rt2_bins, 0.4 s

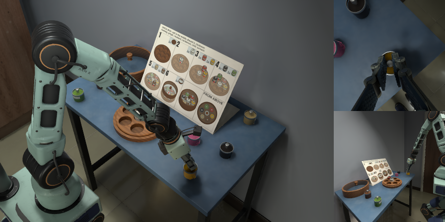R 407 -208 87, 35 -19 -92, -48 -88 0, 14. Base. Camera -178 -636 1053, 52 48 -71, 68 -74 0

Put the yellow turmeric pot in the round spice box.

0 156 183 159 128 128 165 255 128 128 128
